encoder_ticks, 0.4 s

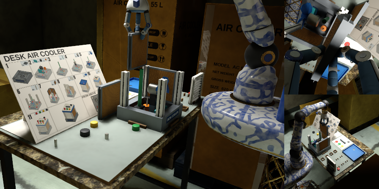R joints -32 21 -21 80 10 83 12, 502 139 339, -5 3 -100, 100 -3 -5, 10, tips 0 -21 146, 10 5 143, -4 5 145. Torso joints 539. Base. Camera -36 998 437, 48 -82 -32, -85 -52 6
1687,2288,1803,2963,2161,2988,2180,10,0,-21,146,10,5,143,-4,5,145,539,0,0,2048

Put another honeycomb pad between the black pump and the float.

1692,2288,1804,2981,2169,2966,2179,0,0,-3,138,8,-1,141,2,-12,136,539,0,0,2048
